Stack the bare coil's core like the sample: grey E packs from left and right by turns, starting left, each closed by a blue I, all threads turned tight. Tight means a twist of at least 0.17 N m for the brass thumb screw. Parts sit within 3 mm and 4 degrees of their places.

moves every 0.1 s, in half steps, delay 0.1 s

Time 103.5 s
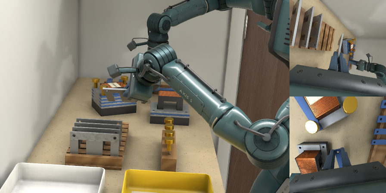C518 R514621629500600500486500599020e570548677 L495599552465557574507422563005e567595469

R494498478500524500500 L551492492553508491500
R499498490500512500500 L549490491553506491500
L548490493553506491500
L543490492548506493500
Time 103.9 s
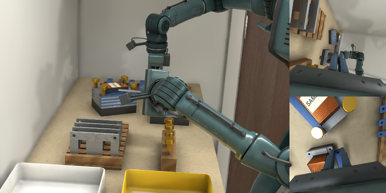C518 R513620625500600500502500600020e566549676 L506597550472525593503404527005e583605466

L534492492540504495500
L524494495527504497500
L515496497517504498500
hold
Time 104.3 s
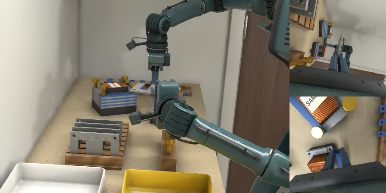C518 R513620625500600500502500600020e566549676 L513595548476500597500400500005e595612470

L503498499503500499500
hold
hold
R498504495
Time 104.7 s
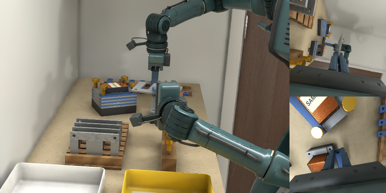C518 R513620625500600500502500600020e566549676 L513595548476499597500400499005e595613470

R499510486
R500518475
R501522470
R500522475
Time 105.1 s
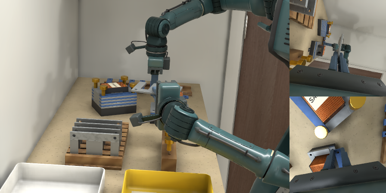C518 R513623622500600501502499600020e564551674 L513595548476499597500400499005e595613470

R501516482
R501510489
R501506494
hold
